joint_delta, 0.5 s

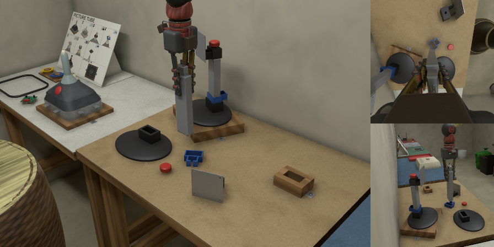R joints 5 32 23 77 0 48 96, 696 -57 237, 0 0 -100, -98 18 0, 25. Torso joints 305. Camera -184 -715 717, 70 52 -48, 58 -81 -3

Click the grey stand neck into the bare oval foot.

R397484505513504499600487
